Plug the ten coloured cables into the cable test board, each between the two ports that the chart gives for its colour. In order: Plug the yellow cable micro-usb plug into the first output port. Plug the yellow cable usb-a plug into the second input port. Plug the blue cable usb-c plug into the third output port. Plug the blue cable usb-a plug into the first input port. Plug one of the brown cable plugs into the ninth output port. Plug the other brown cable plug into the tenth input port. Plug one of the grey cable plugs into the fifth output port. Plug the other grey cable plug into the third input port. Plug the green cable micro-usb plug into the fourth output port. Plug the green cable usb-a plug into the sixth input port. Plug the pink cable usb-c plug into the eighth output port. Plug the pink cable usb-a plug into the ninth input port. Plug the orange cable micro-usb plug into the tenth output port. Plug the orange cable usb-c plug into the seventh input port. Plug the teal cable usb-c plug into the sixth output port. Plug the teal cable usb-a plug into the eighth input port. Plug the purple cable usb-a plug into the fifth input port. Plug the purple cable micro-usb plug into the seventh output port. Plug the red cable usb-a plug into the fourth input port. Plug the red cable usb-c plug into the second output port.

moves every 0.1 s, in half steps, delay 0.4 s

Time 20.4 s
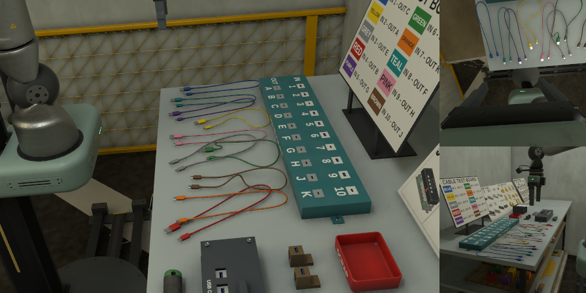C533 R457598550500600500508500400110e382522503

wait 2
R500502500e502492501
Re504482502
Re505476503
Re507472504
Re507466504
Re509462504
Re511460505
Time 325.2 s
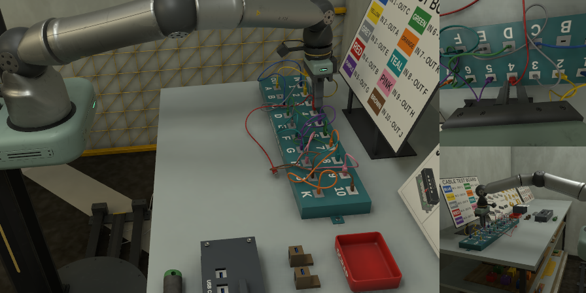C533 R555649521502600496492504600014e473574485

hold
R500512500
hold
hold
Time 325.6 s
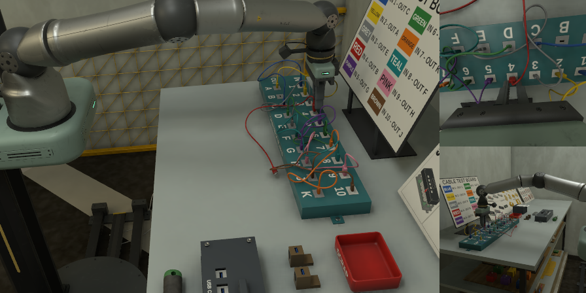C533 R555650521502600501492500600014e473575483

R500516500
R500520500
R500526500
R500532500499500497500
R500536500
R500538500
hold
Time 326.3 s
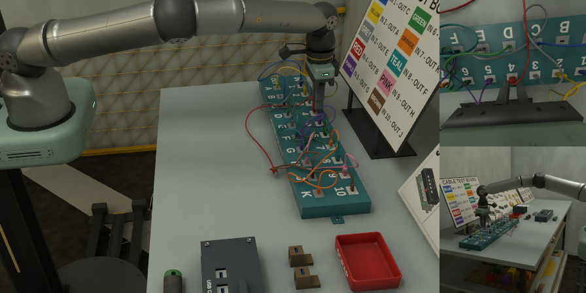C533 R555650521502600501492499600014e473575483

hold
hold
hold
hold
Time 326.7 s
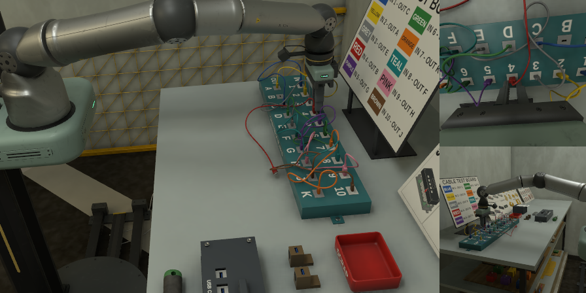C533 R555652521504600501493500600014e473575483

hold
hold
hold
hold
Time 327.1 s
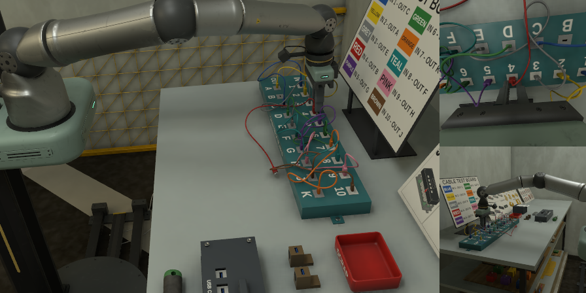C533 R555652521504600501493500600014e473575483

R500522500
R500514500501500503500
R500504500
R500498500499500502500
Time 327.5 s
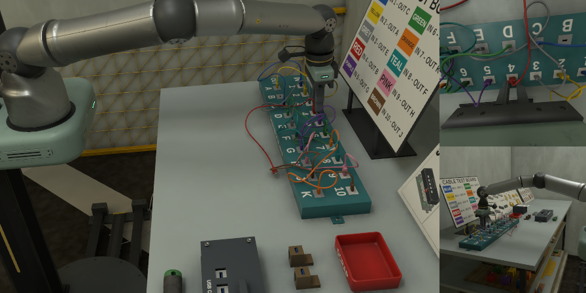C533 R555652521504600501493500600014e473575483

R500496500
hold
hold
hold
